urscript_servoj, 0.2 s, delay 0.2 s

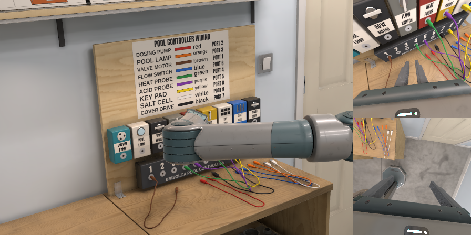R joints -9 135 42 93 -41 108 -147, 424 -377 560, 0 0 -100, 0 -100 0, 128. L joints 93 63 -101 107 67 -48 36, 714 345 135, 60 -20 -77, -31 -95 0, 21. Torso joints 666. Base. Camera -643 1184 783, 82 -49 -29, -53 -85 -5
servoj([-0.1620, 2.3540, 0.7375, 1.6232, -0.7200, 1.8877, -2.5716]) # right
rq_move(0) # right
servoj([1.6231, 1.0947, -1.7614, 1.8703, 1.1618, -0.8305, 0.6326]) # left
rq_move(214) # left
set_torso([0.666])
set_base([0.000, 0.000, 0.0000])

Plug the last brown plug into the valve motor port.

servoj([1.5792, 1.1300, -1.7725, 1.6667, 1.5721, -0.7617, -0.0275]) # left
set_base([0.000, 0.000, -0.0002])
